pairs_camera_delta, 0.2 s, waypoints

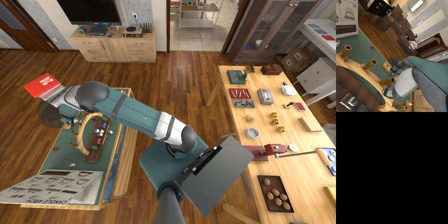R -619 69 766, 0 34 94, -100 -4 2, 38, tips 15 21 124, 24 74 126, 7 73 125. Base. Camera 1711, 0 -50 -87

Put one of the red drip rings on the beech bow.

position x=+2 y=-15 z=-27 rotation rx=-0.1 ry=+0.2 rz=-0.1 grip=+1 thumb thumb_x=+0 thumb_y=-1 thumb_z=+0 index index_x=+0 index_y=+0 index_z=+0 middle middle_x=+0 middle_y=+0 middle_z=+0 | base forward=+0 left=+0 turn_left=+0.0
